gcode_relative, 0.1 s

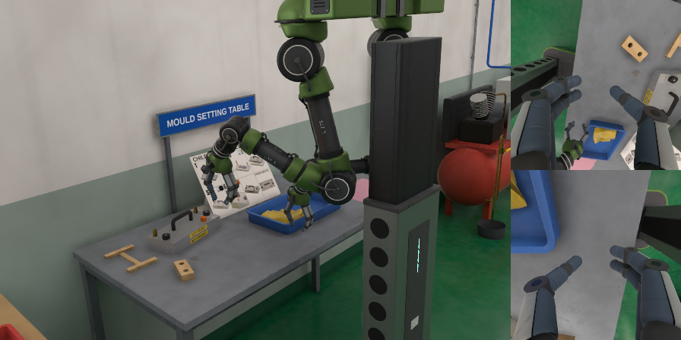R 323 -21 73, 0 0 -100, -99 -12 0, 40, tips 0 -29 145, 12 28 147, -12 28 147. L 322 346 294, -1 1 -100, 98 18 0, 41, tips 0 29 145, 12 -29 147, -12 -28 147. Base. Camera -819 1254 833, 70 -65 -30, -69 -72 -5

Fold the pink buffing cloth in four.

T2 G91 G1 X6.9 Y-18.2 Z-13.6 A0.5 B-0.2 C-3.1 S40.5
